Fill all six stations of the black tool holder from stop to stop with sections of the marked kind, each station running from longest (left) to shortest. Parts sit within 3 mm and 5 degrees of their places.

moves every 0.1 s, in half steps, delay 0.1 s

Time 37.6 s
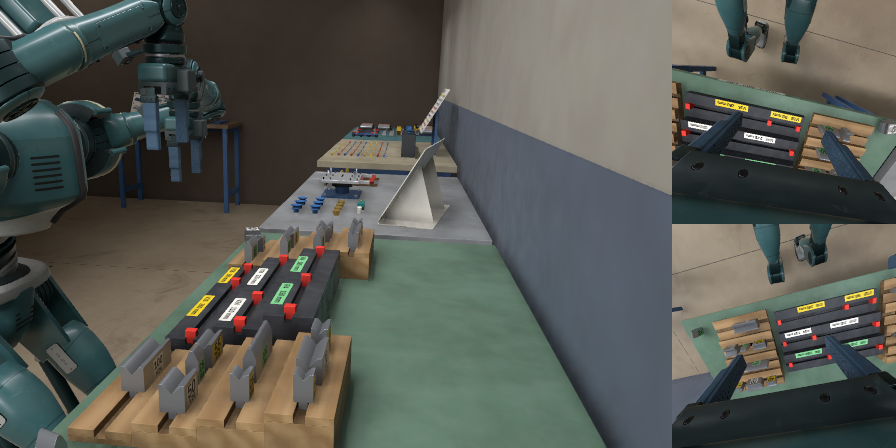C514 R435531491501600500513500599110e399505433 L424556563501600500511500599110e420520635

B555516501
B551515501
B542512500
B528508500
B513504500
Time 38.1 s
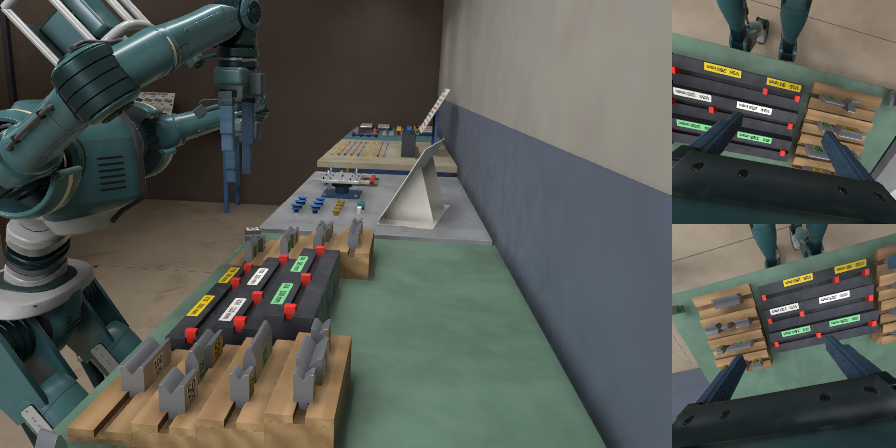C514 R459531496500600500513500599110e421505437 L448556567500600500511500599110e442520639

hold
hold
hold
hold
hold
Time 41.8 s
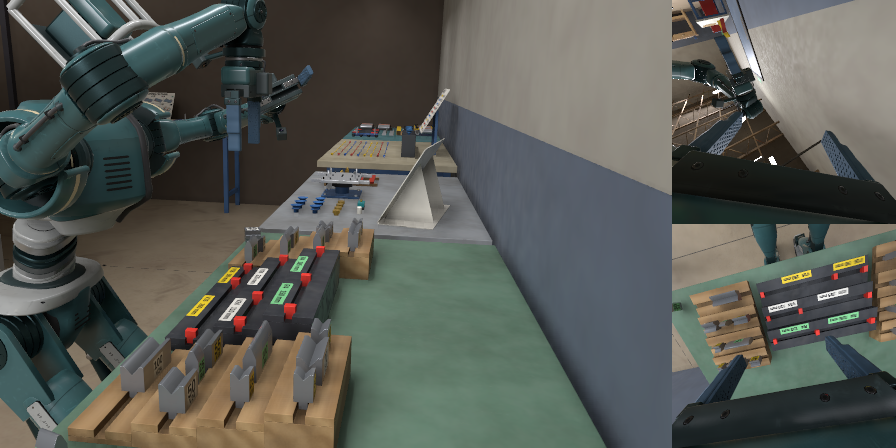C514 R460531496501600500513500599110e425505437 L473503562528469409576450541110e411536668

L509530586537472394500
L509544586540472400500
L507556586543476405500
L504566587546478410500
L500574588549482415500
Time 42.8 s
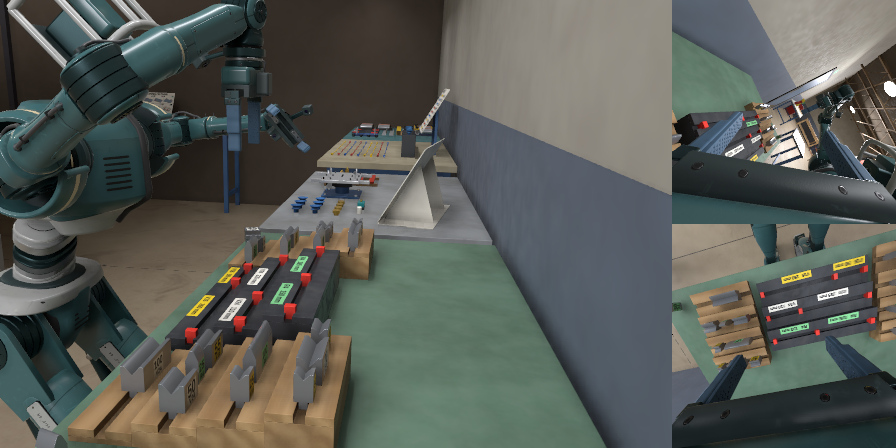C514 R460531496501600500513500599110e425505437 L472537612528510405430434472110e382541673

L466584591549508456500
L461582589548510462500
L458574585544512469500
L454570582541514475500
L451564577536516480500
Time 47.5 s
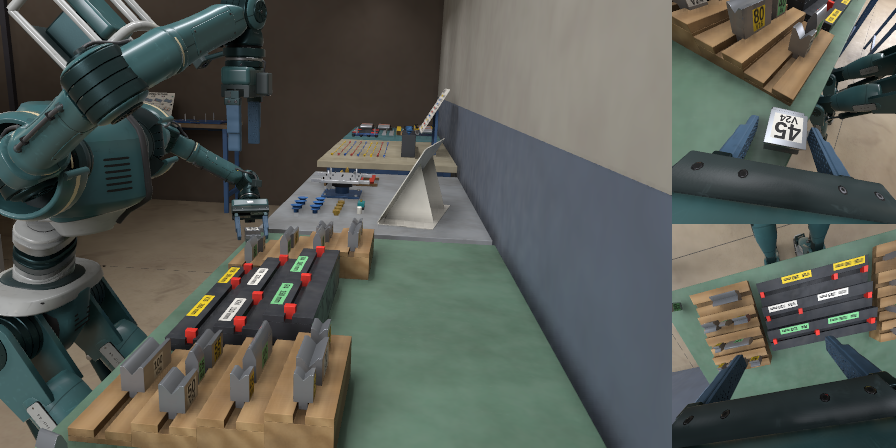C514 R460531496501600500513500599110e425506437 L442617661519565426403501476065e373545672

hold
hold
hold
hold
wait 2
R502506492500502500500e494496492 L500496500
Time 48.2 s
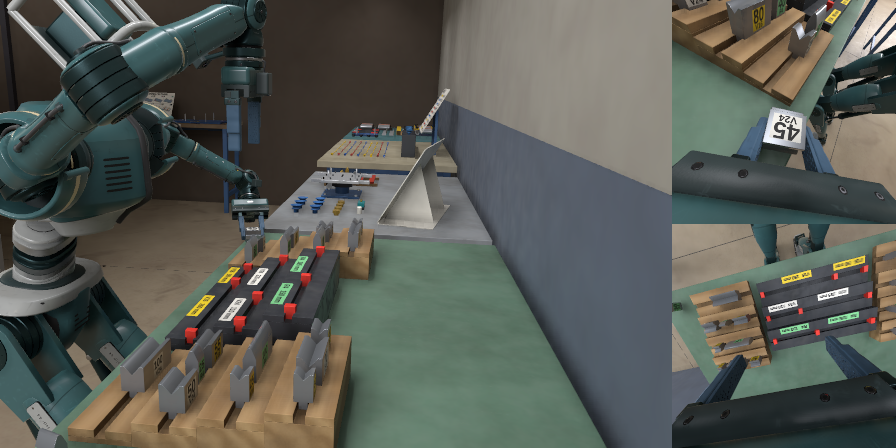C514 R460531496501600500513500599110e425506437 L441617661519565426403501476045e373545672

R502514484500506500500e485494484 L500488500e492502498
R504528466500514500500e473494473 L500476500503504497500
R505540452500522500460e463496465 L502464499508508494500
R507544444500528500460e464508459 L508452494513514489500
R507546442500530500460e470520460 L513444489516518485500
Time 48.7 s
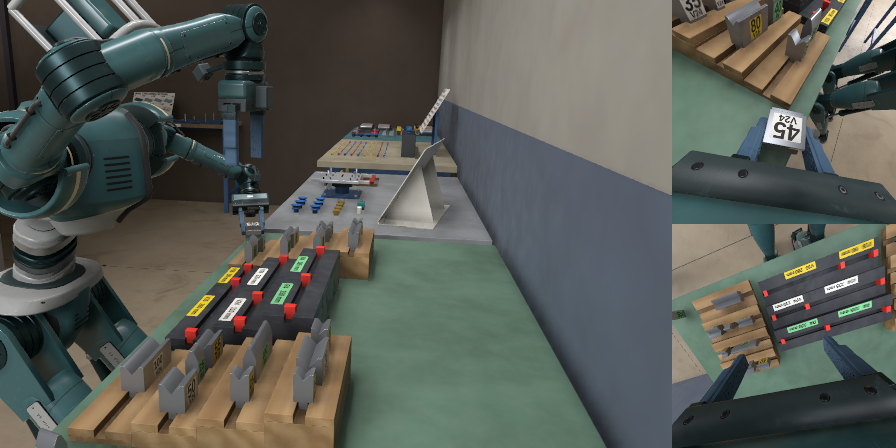C514 R461538487500600500527500596095e418505430 L442611661517568429402506482045e369544671

R509546445500530500460 L520440478519522482500
R508544447500530500460 L528438468519522482500
R506542450500532500500 L538438451519524482500
R505540452500532498500 L543444438519524482500
R507538454500530500500 L546452427521524480500
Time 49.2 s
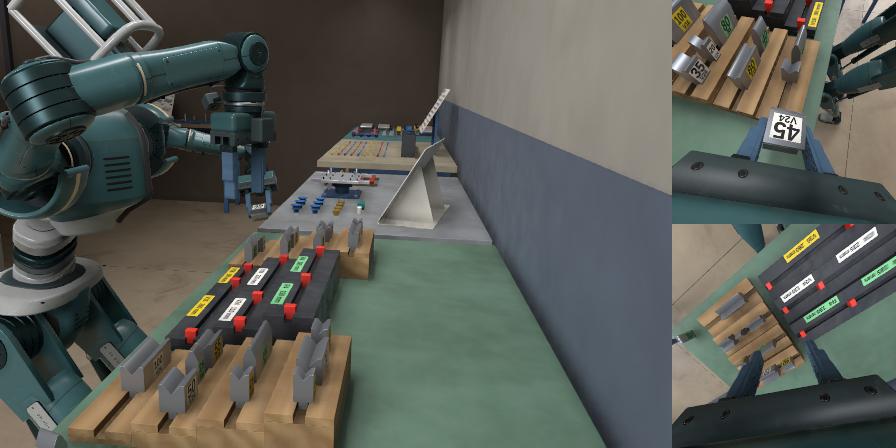C514 R463549474500600500551500586054e413511423 L449597653516577438402522502045e367543671

R507538454500530500500 L543458420521524480500
R507536454500530500500 L540466415519522480500e530500505
R504536456500532500500 L539470413519522480500e540502505
R506536456500532500500 L536476410521524480500e548500505
R506536456498532500500 L534478407521524482500
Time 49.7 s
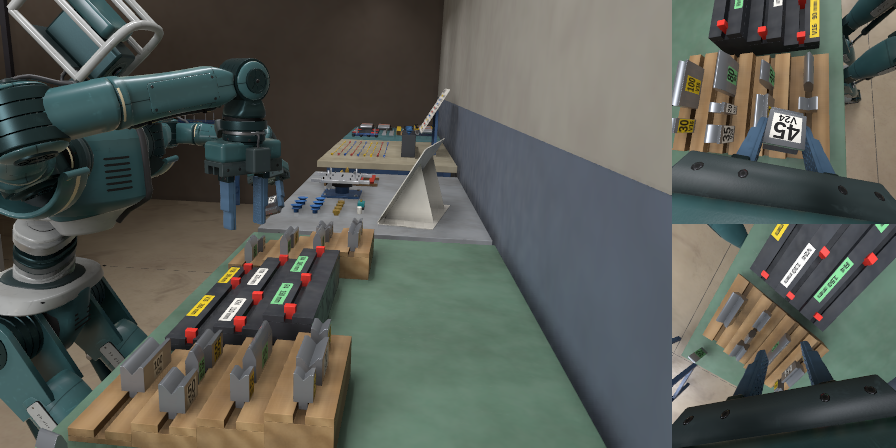C514 R465560462500600501575499566046e407518416 L461587628518586452412536531045e377542672

R506536456498530500500 L528482406519524482500
R504536458500530500500 L526484405519524482500
R504536456500530498500 L524486405521522480500
R506536456500530498500 L520488404521522480500
R506538456500532500500 L517488403521524480500
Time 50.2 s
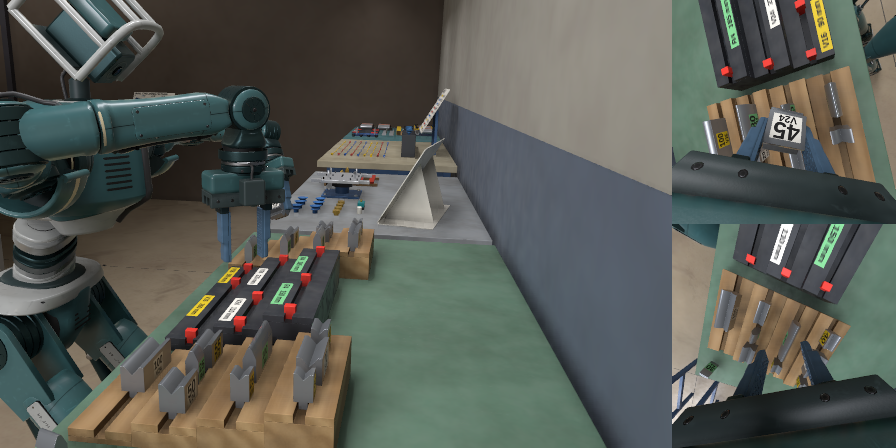C514 R466569450501600500590499543046e402523412 L468584602525590464428542556045e397539672

R507538454500532500500e484512490 L515490403521524482500
R507538454500530500500e487508493 L513492400521524482500
R505538452500530500500 L511492400519524480500e610478450
R506540450500530500500 L509494401519524480500e609474437
R506544448500532500500 L505494400521524480500e610474425
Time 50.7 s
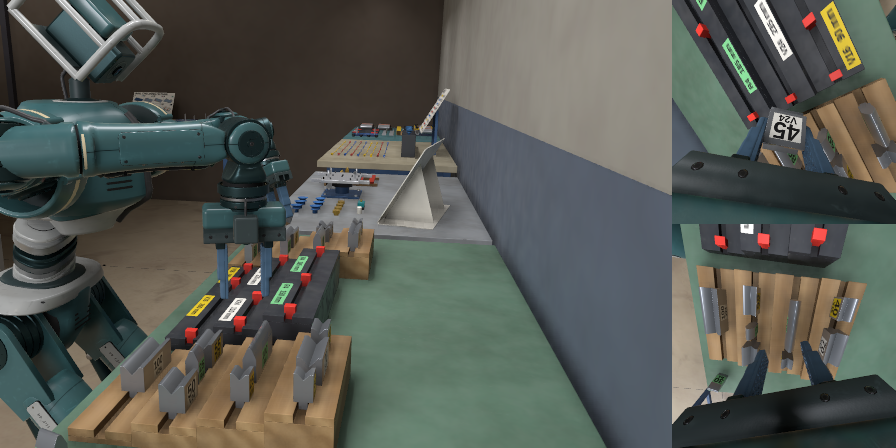C514 R468580438500600500599500516046e399526410 L471583576534591475450540577045e426535660

R507546444498532500500 L503498400521524480500e608480408
R507548444498530500500 L501498400521524480500e600478398
R508544448500524498500 L499502401521522482500e589480391
R507538454500520498500 L494502402521524480500e577480382
R504524466500514500500 L491508406521524480500e563482379
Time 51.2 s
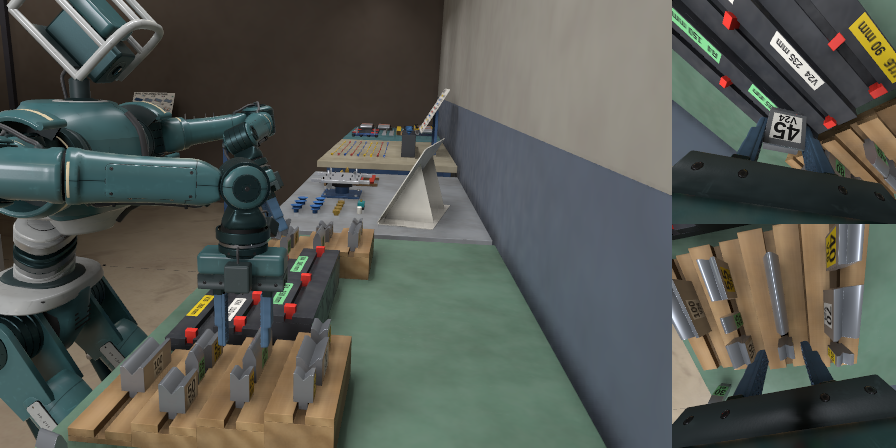C514 R470591424501600500600499491046e397531409 L471584549545588485474529592045e452530633

R503516480500508500500 L490512411521524480500e550486382
L489516425521524482500e534488391
L488522436521524482500
L491526453521524482500
L494530466519522482500
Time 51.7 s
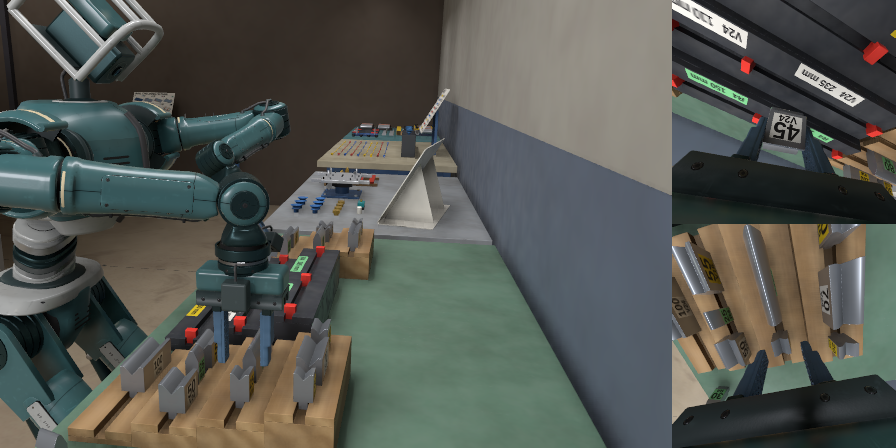C514 R470593421501600500599499488046e397531409 L468590530557582491498513599045e461528605

L496530481516520483500
L496526491513516487500
L499516498510510492500
R498500500 L500508500507506496500
L500504500
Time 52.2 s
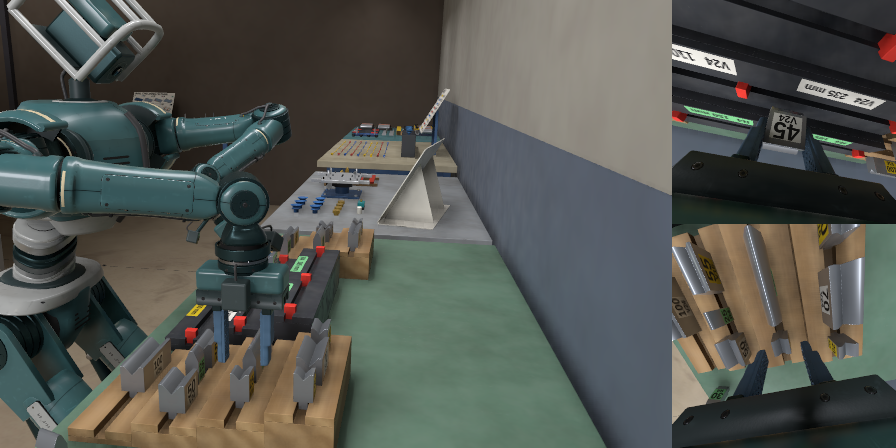C514 R470593422501600500599499488046e397531409 L468596527564577492511501599045e461529597

hold
hold
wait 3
R498506501 L496500499
R497512503498500500500 L495506497498502500500
R497520503 L495512497
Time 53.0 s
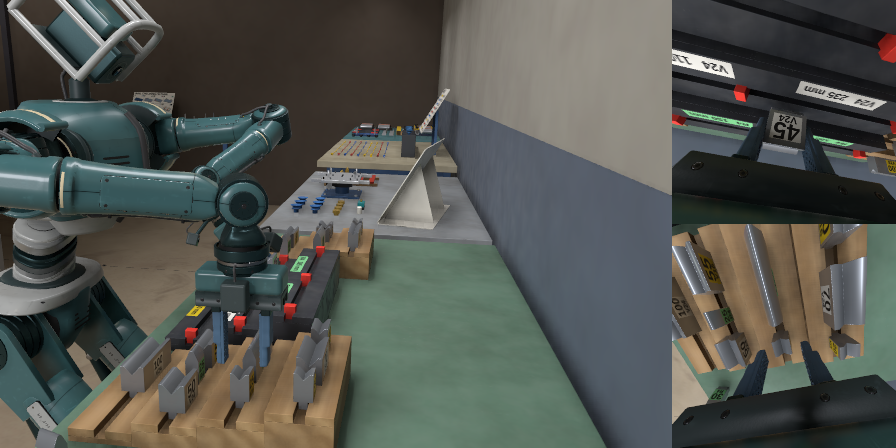C514 R470594422501600500599499488046e396531409 L467597527564577492511501599045e461529597

R498526501 L496516499
R498530501 L498516500
R498528500 L500516498
R498522500 L500514500
R500516500 L498512500
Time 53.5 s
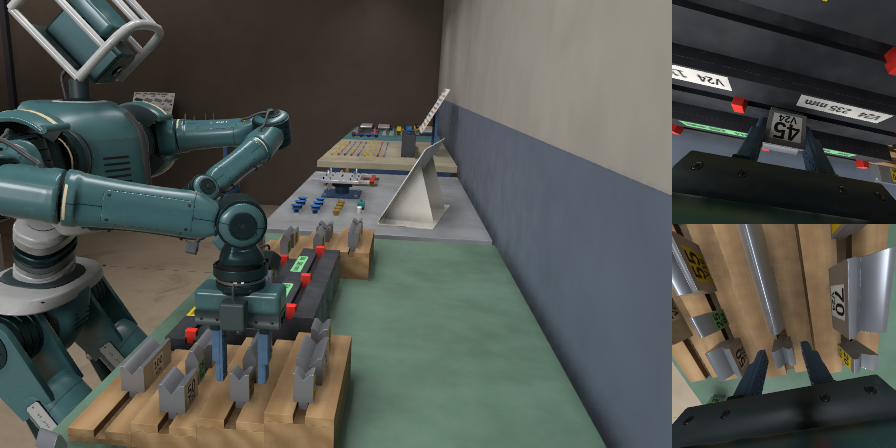C514 R469601422501600499599499488046e397534408 L467602527564577491512501599045e462533596

R500510500 L498508500
R500506500500500500470 L498504500
L500504500
L498504500
hold
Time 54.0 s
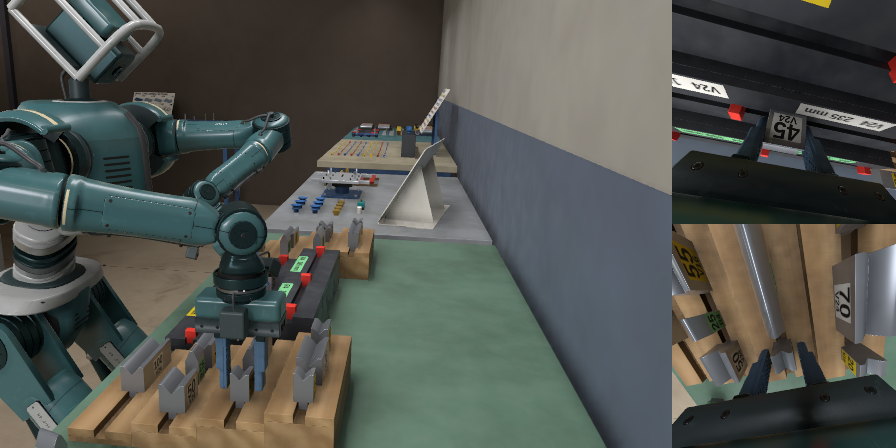C514 R469603422501600499599499488027e397534408 L467604527564576491512501599045e462534595

hold
hold
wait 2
R500494500 L500502502500500502514
R500484500 L500500502500500502510
R500468500 L500498500500500500500
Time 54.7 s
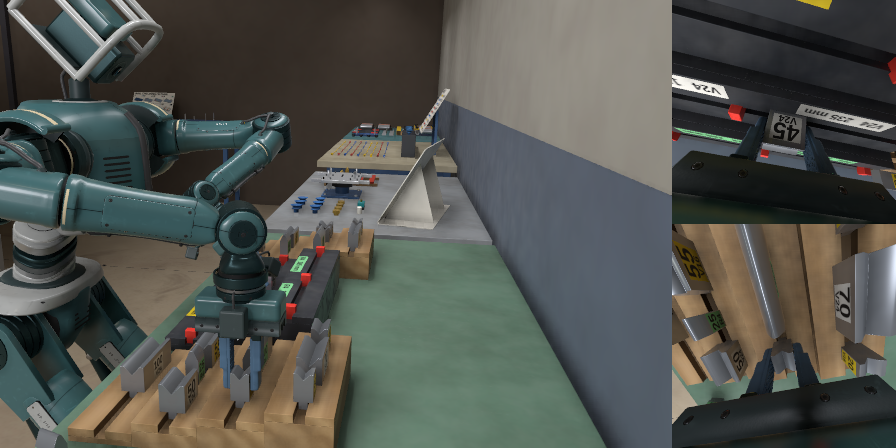C514 R469602422501600499599499488026e397534408 L467604527563577491512502599055e462534596

R500456502
R500442502 L500496500
R499434506 L500490500
R492438519 L500472502
R484450531 L501450504
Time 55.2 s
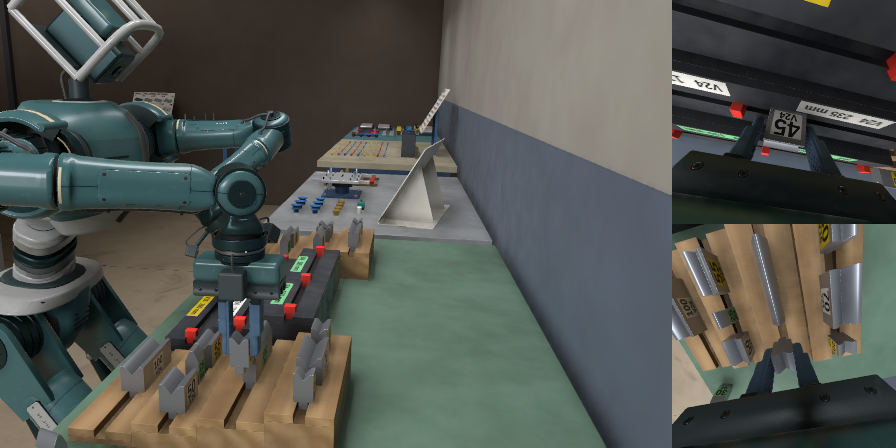C514 R468588424501600499599499488026e395531408 L467601527563577491512502599055e462532596

R478464548 L507432516498494501500
R474476560 L511430531497488505485
R468488566e492492498 L519446550494478509500
R468496568e500490502 L522468563491472510500
R467504570 L521486567489468512500
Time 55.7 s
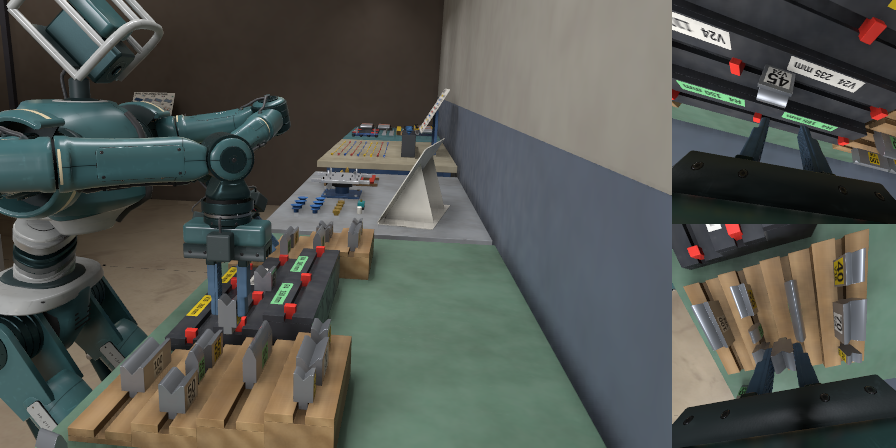C514 R461582439501600499599499488026e393528408 L470586536560580496498506600040e459524609

R468510568 L520496562489466514500
R470512567 L520502556491466514500
R469514569 L518506554491468514500
R469512569 L517506551491468512500
R468514568 L517504551491468512500
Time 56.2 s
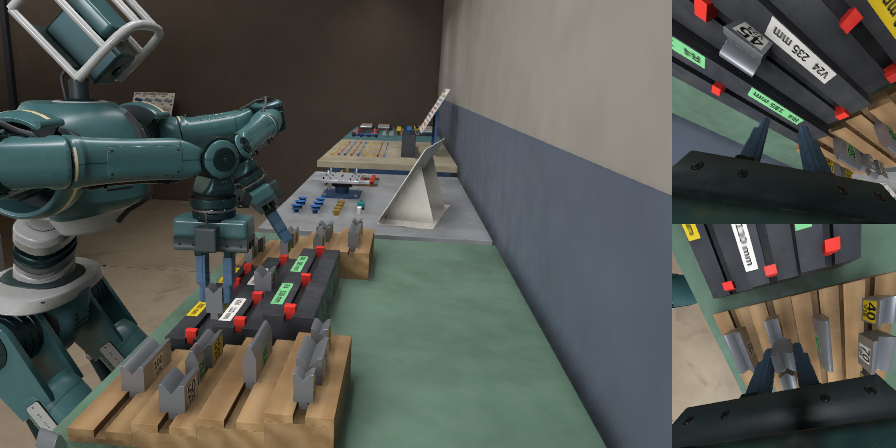C514 R453586457501600499599499488026e396528409 L476587552549587504468514594040e456527623

R468514566e526490512 L515504549491468512500
R468514568e531486516 L515506549489466514500
R468514568 L513506548489468514500
R468516566 L514504546491468512500
R468518566 L514504546491468512500
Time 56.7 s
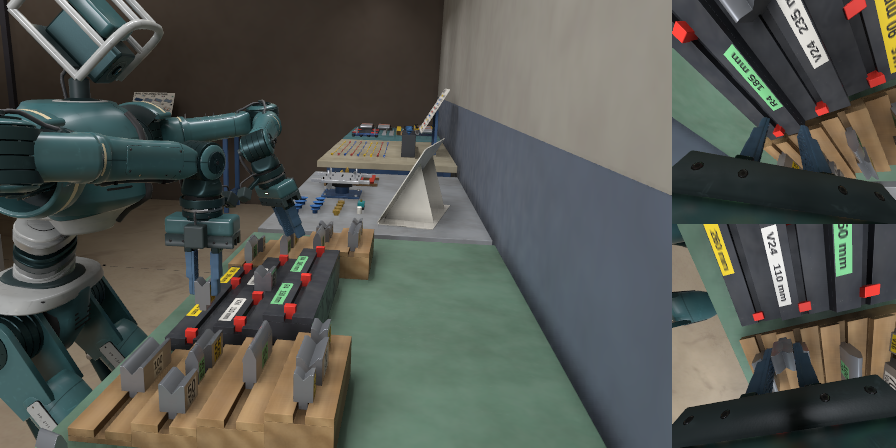C514 R445590475501600499599499488026e405526413 L480588564537593509440516579040e451529634

R470522565 L514504546491466512500
R474528558 L514506546489468514500
R479532546 L516506547489468514500
R484536531 L516504547491468512500
R492532519500502500500e522508513 L516504547491468512500
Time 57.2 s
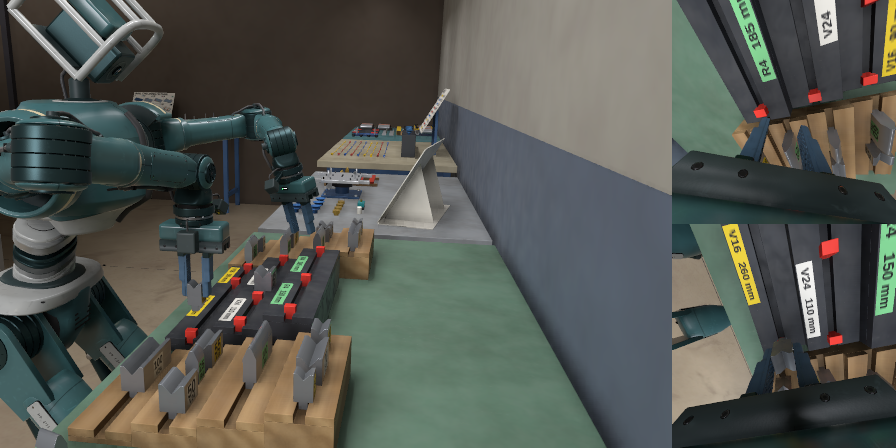C514 R439598488501600499599499488026e416527420 L484589577522597508418514556040e445532643

R496522507e511504507 L515504549491468512500
R497514503e505502503 L517504551491468514500
L517504551491468514500
R500502500 L518504556489468512500
L519504558489470510500
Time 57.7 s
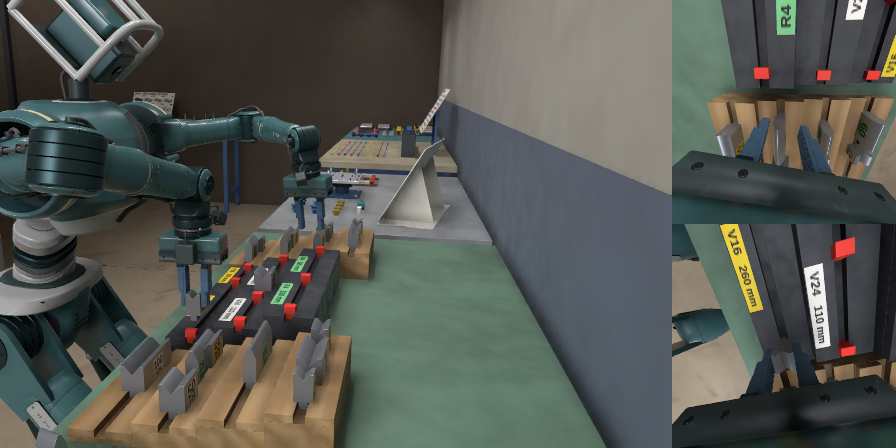C514 R439602490501600499599499487026e418528421 L488590590508600503404507528040e439534650

L519504558491472510500
L516504545494478509500
L511504531497486505500
L505502514
hold
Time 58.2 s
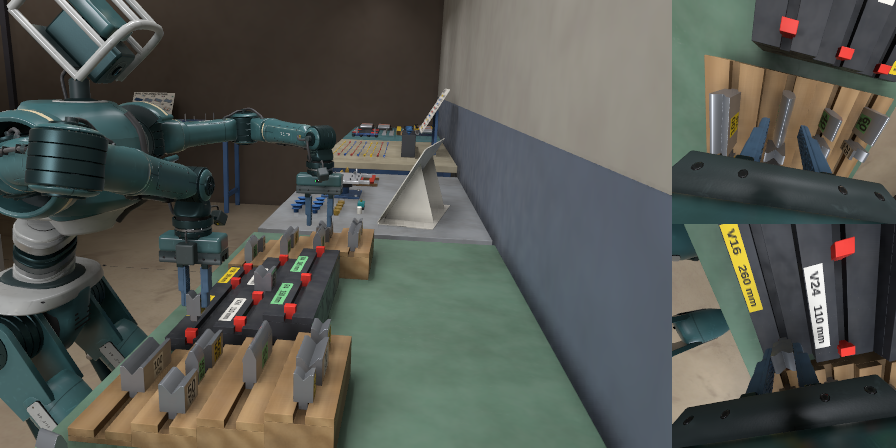C514 R439602490501600499599499487026e418528421 L492591601502600499401502512040e436536653

L500500500
R500498500 L500500500500500500500
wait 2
R500504498 L500508498
R499512496500498500500 L500518498
R499518496 L500530498
R501518496 L500536498501500502500e505502495
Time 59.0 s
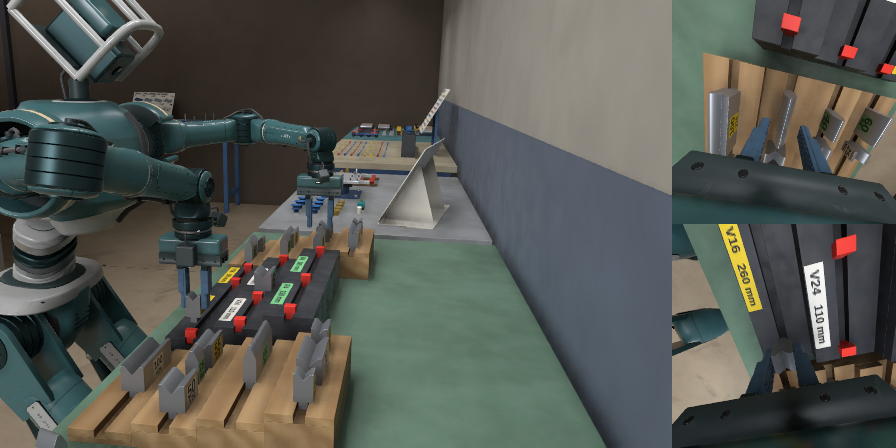C514 R438603489501600499599499488026e418529420 L492594600502600499401502512040e436537653

R500518498 L500540500
R500518500 L502538500500500500500
R500516500502500500500 L500532500
R498512500 L500524500
R499510498 L500514500
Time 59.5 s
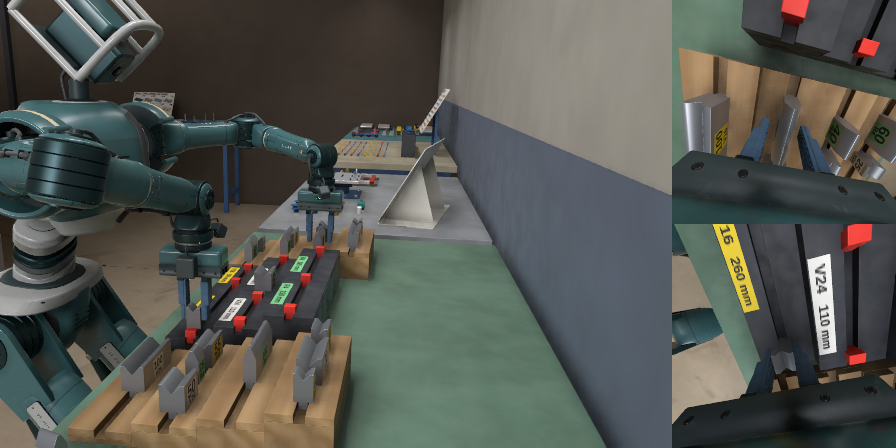C514 R439608489501600500599499488026e418532420 L492603600501600499401501512040e437539652

R499506496 L500508500500500500460
R499504496
R499502496
hold
hold
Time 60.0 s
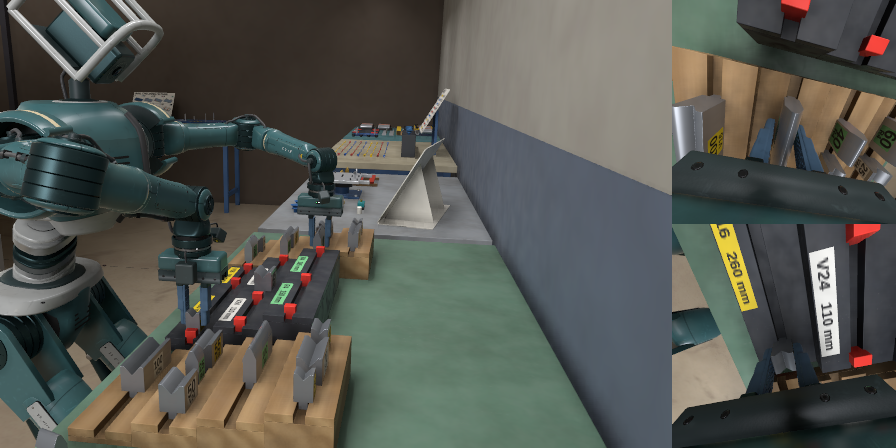C514 R438610488501600500599499488026e418533420 L492605600501600499401501512022e437539652

hold
hold
hold
R500502498498500501514 L500484500
R500500498498500501510 L500466498
R498498500500500500500 L501434494
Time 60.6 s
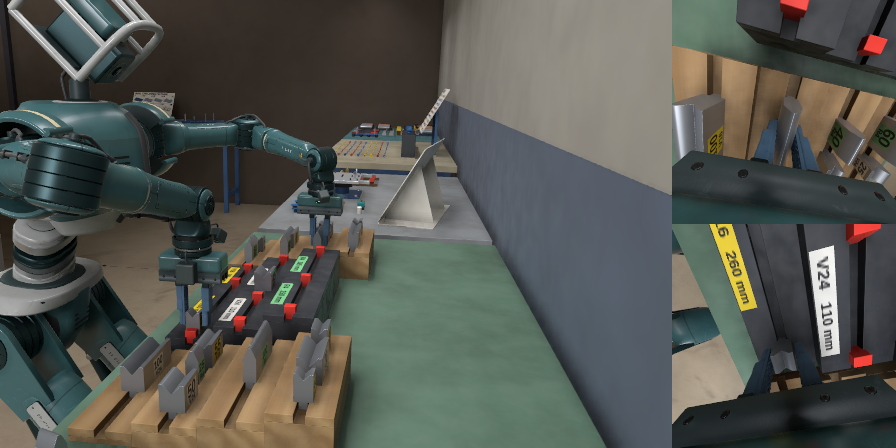C514 R439610488500600499599500488036e418533420 L492602600501600499401501512020e437539652

R498496500 L499410487
R500496500 L498408463
R500492498 L496426431
R501476496 L494454404
R504458493 L493474391e549480440
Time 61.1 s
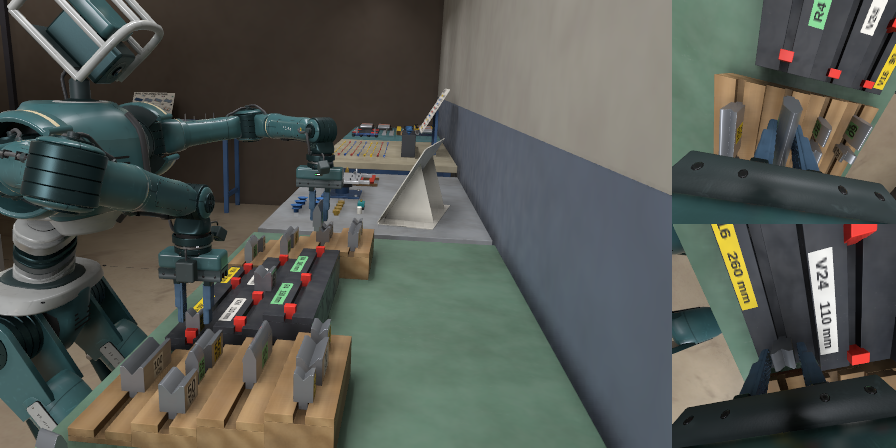C514 R439607487500600500599500488036e417532419 L491584587501600499401501512020e443532646

R514440483 L492490387e551484430
R526428469500500500504 L492500385e548490427
R540436450 L492506385e548498417
R550454436 L492506385e543500413
R558474427 L492504385e538500408
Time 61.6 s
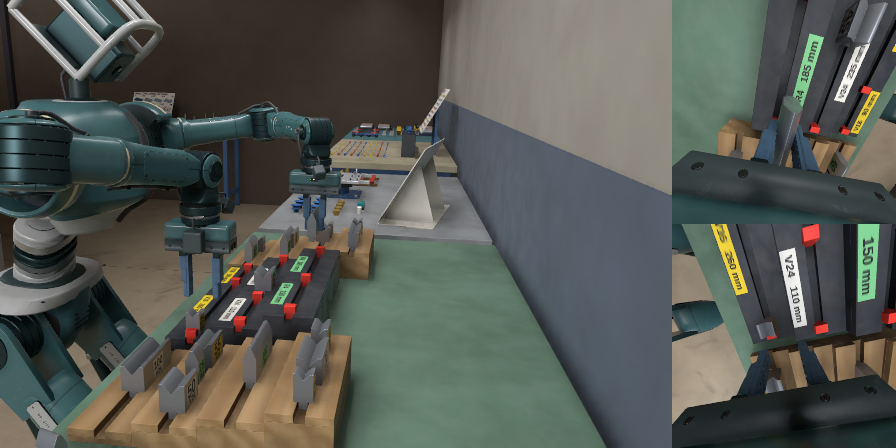C514 R446592478500600500599500488040e408526414 L489585557500600499401500511020e455530625

R561486424 L492506385e533502403
R561496424 L492506387e525498403
R561502424 L492506387
R561506424 L493504388
R559504425 L493504388
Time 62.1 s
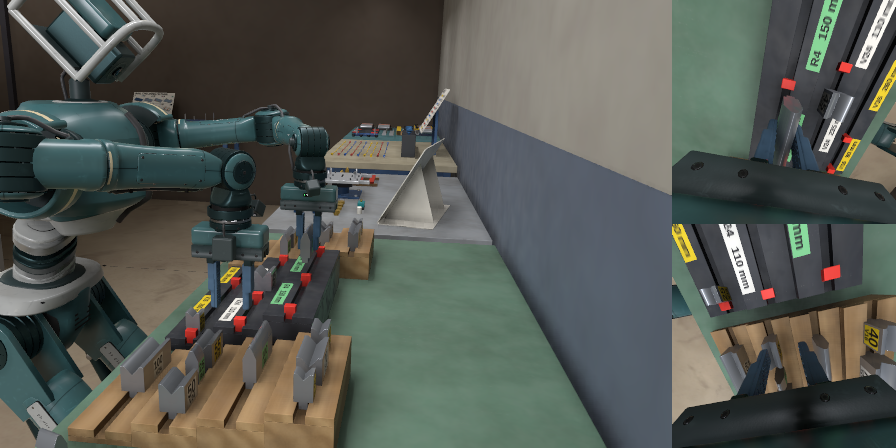C514 R463591457500600500599500488040e404528412 L487587527500600499401500511020e462531599

R550504436e507498504 L493504400
R541502448 L493504414
R529500466 L497500442
R517500479 L498500465
R508500492 L499496485
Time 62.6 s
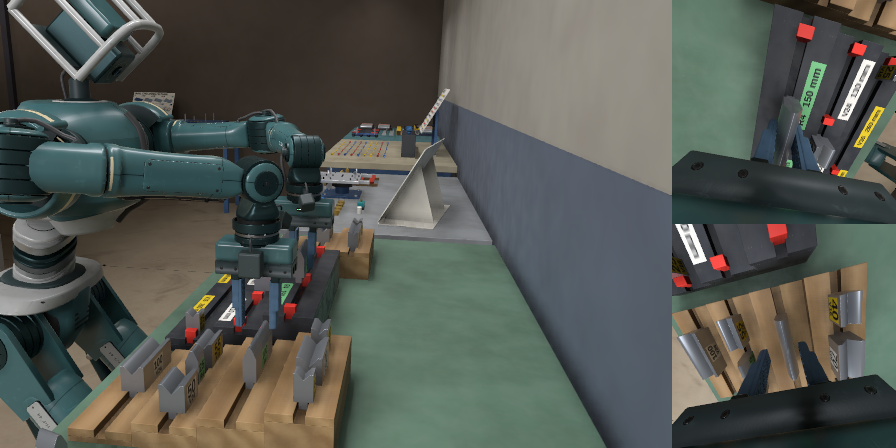C514 R472591445500600500599500488040e405528413 L485589508500600499401500512020e460533581

hold
hold
L500496500
L500496500
hold
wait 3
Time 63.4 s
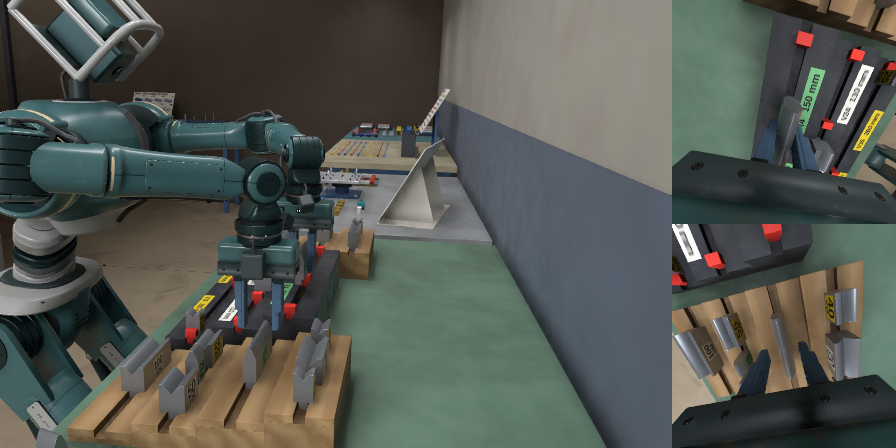C514 R472591445500600500599500488040e406528413 L485589507500600499401500512020e460533579

R498498500
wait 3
R498508500 L500502502
R498518500500500498500 L499510504
R498530500 L499516504
R498536501 L499516504
R500540502 L500516502
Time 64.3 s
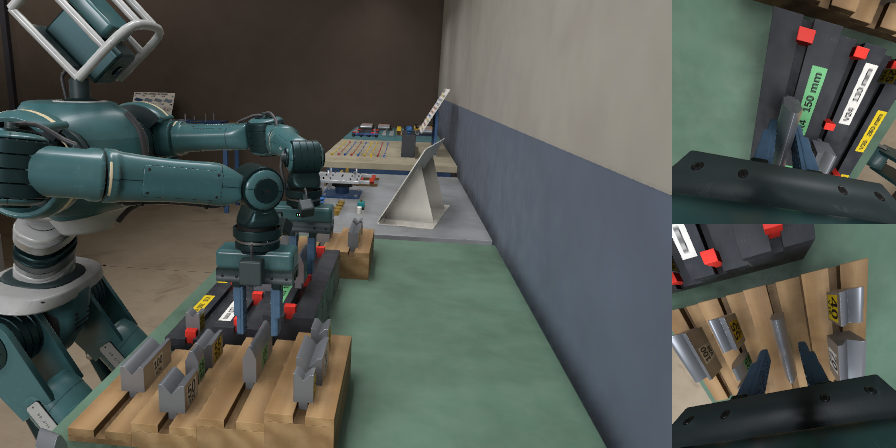C514 R472596445501600500599499488040e405530412 L485592507500600499401500512020e460535580

R500538500 L500514502
R500530500 L500512500
R498522500 L500510502
R500514500 L500506502
R500508500500500500460 L499502504
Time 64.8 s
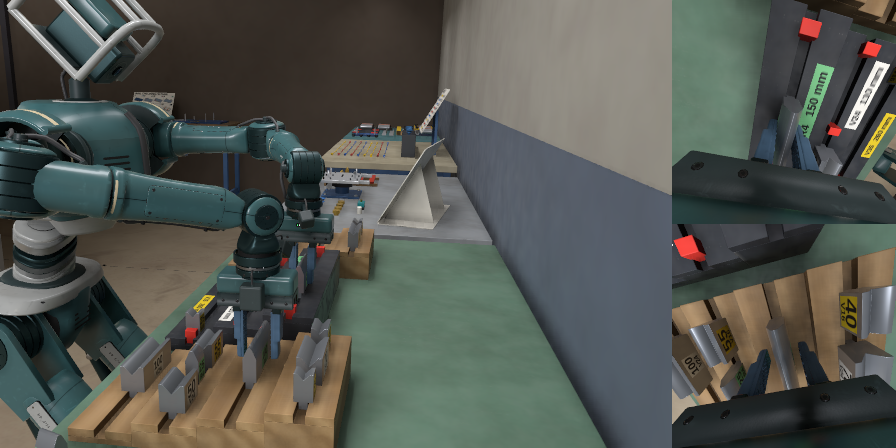C514 R472604445501600500599499488040e406533413 L485597508500600499401500512020e461537580

L499502504
L501502504
hold
hold
L500500502
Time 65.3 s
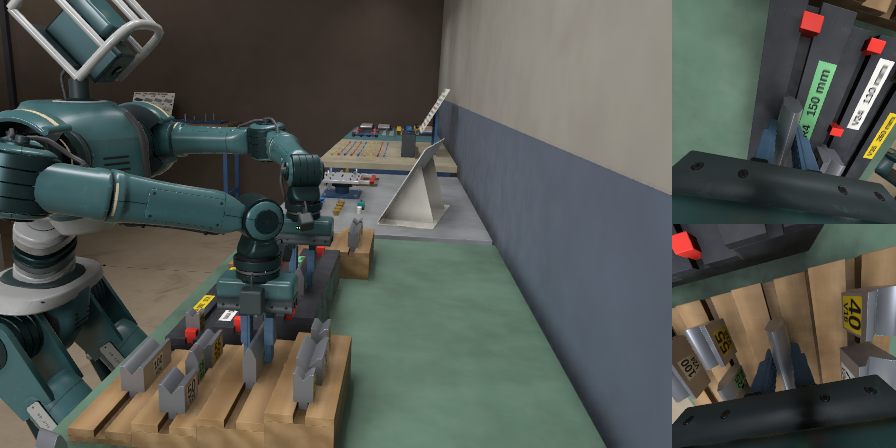C514 R472604445501600500599499488020e406533413 L485597508500600499401501512020e461537580

hold
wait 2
L500504502500500500514
L500502502500500500510
L500500500
R500498500
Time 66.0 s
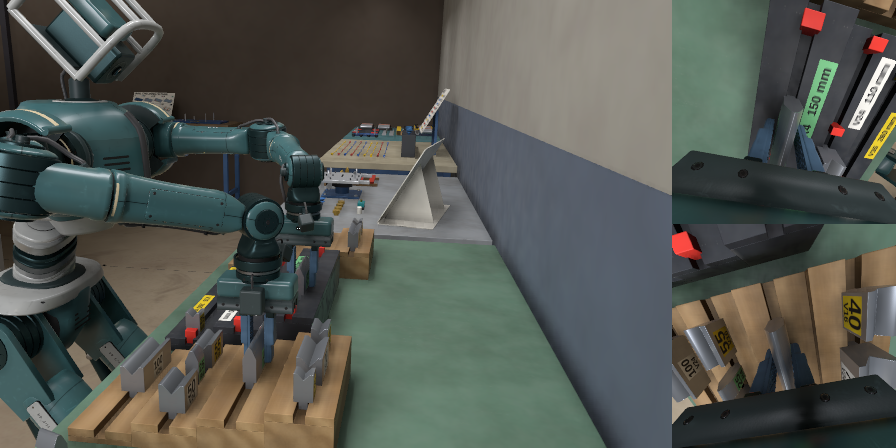C514 R472604445501600500599499488020e407533413 L485598509501600499401501512030e461537581

R500486502 L500496500
R499468504 L500490500
R503432513 L498468500
R504408526e504464507 L497446503
R509396547e517456516 L500430518
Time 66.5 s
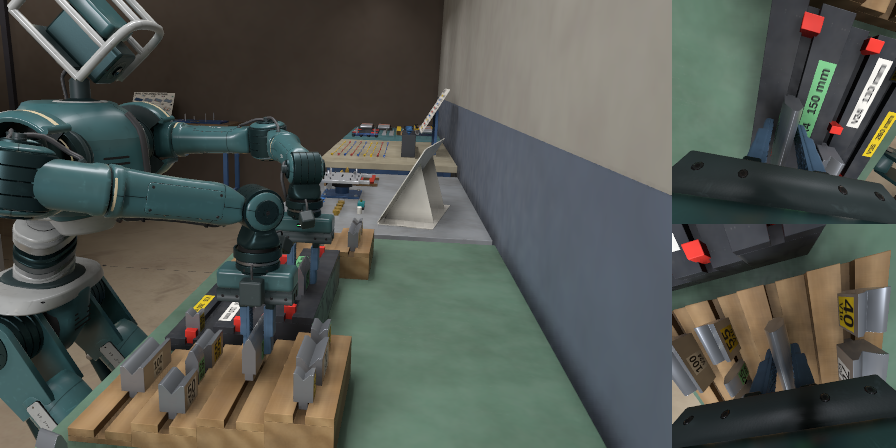C514 R472599445500600500599500488020e406532413 L485595508500600499401500512030e461536581

R511406566e531458526 L503432540500500500526
R514422588e543462535 L504450571
R516440598e552466543 L506474598
R518458607e559470553 L508496613
R519470611e562474560 L508508613
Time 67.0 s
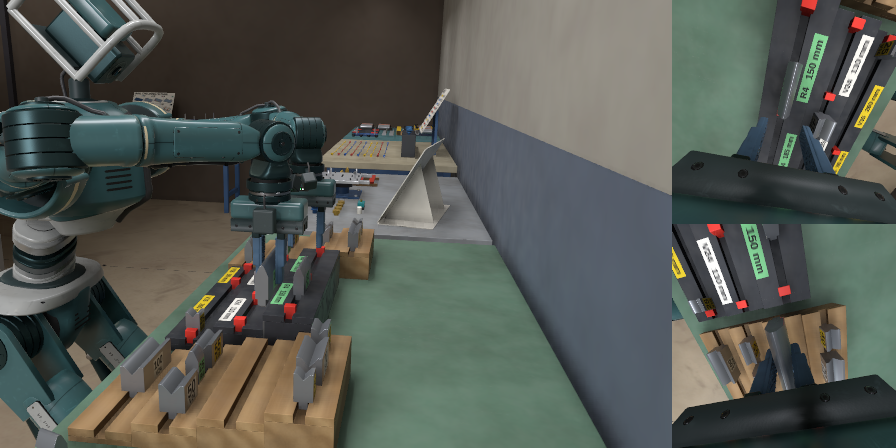C514 R476577467501600500599499488020e418520423 L487581525501600499401501512054e461528600

R517482611e561478566 L507516612
R517486611e559482571 L508516613
R517492613e558488577 L508518615
R519498613e555492581 L507518612
R519502613e552496586 L507518612
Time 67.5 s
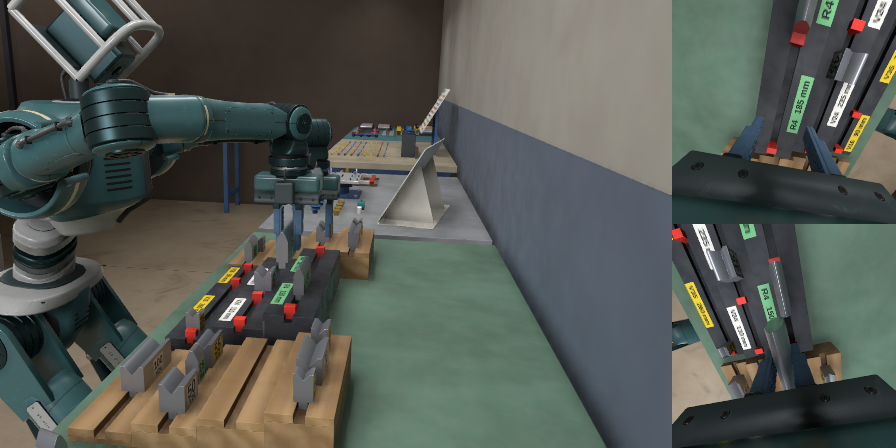C514 R480574493501600500599499488020e431517438 L489584552501600499401501512056e457531622

R517502611e546498591 L507516611
R517504613e541502596 L508516613
R517502613e534504598 L508516613
R517502611e529508603 L507516612
R517504611e522512606 L507516612
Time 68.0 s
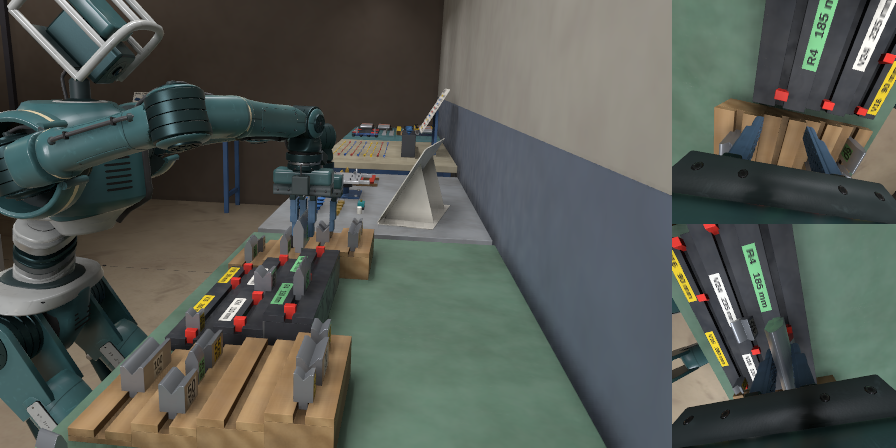C514 R485576523500600500599499488020e443517462 L492589582501600499401501512056e445534643

R520510609e515516610 L507514612
R519516605e509524611 L507514609
R514532588e504532597 L507514600
R511542566e499534574 L507512586
R507538532e501528541 L504508561
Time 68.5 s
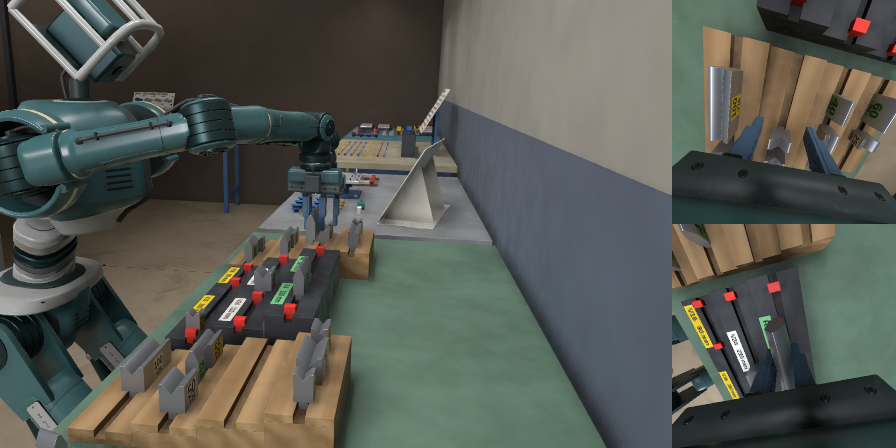C514 R490583552500600500599500488020e446525494 L494593613501600499401501512056e430537658

R504526511e501516515 L502504535
R502512499e501506502 L500502516
Re500500500
R500494498500500500500
hold
